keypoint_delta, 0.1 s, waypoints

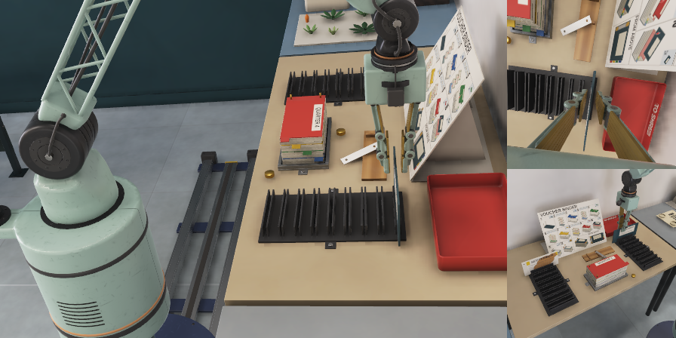R 202 819 1188, 0 100 1, 99 0 -13, 24. Camera 942, -8 56 83, 99 13 0

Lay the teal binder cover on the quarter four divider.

R500500503500499496500499496
